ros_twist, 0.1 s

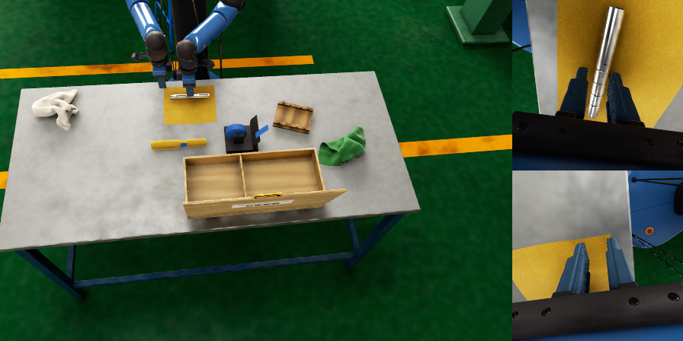R 349 -154 915, 0 0 -100, -100 7 0, 25. L 394 -48 905, 0 0 -100, 100 -7 0, 27. Base. Camera 1534 -88 2312, -46 15 -88, 18 98 8

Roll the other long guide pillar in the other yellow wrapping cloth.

right_twist: {linear: {x: 0.003, y: 0.061, z: -0.026}, angular: {x: 0.00, y: 0.00, z: 0.00}}
right_gripper: {position: 0.025}
left_twist: {linear: {x: -0.059, y: 0.119, z: 0.008}, angular: {x: 0.00, y: 0.00, z: 0.00}}
left_gripper: {position: 0.027}
cmd_vel: {linear: {x: 0.000, y: 0.000}, angular: {z: 0.00}}
